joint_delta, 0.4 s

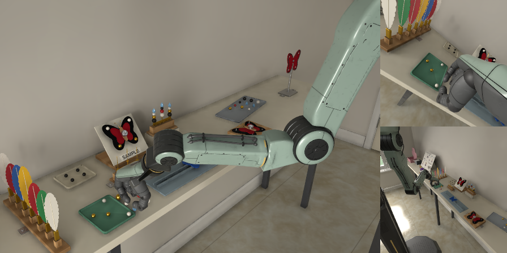R joints -52 10 86 -29 -72 53, 478 376 40, 0 0 -100, 100 4 0, 5, tips 23 39 128, 24 74 131, 8 52 90, -13 48 80. Torso joints 753. Base. Camera -185 848 694, 62 -65 -45, -71 -70 3

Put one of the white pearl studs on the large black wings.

R501499490500514506499t500500499i500500500m500500500r500500500 B500500500
